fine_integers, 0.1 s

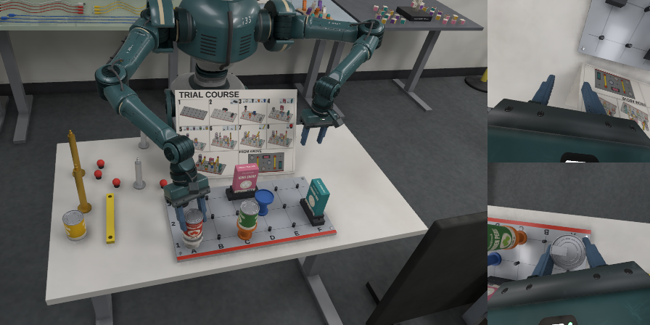R 657 -211 110, 39 14 -91, 33 -94 0, 52. L 403 254 140, -1 0 -100, 1 -100 0, 52. Base. Camera 1332 -382 934, -70 30 -65, 29 95 12
65723,-21125,10971,-29629,-5110,-6324,5174,40261,25440,13998,-31395,-198,101,5235,0,0,0

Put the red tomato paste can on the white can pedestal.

65703,-20983,10548,-29630,-5113,-6332,3755,40245,25444,14004,-31397,-198,99,5235,0,19,1
